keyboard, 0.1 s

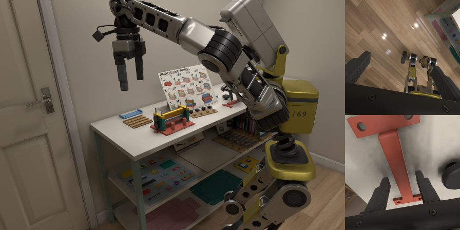R 426 594 1694, 24 95 20, -64 0 77, 47. L -127 180 722, 0 100 0, 25 0 97, 110. Base. Camera 622, -2 38 93, 100 5 0

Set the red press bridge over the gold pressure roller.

R> d1 f1 w1
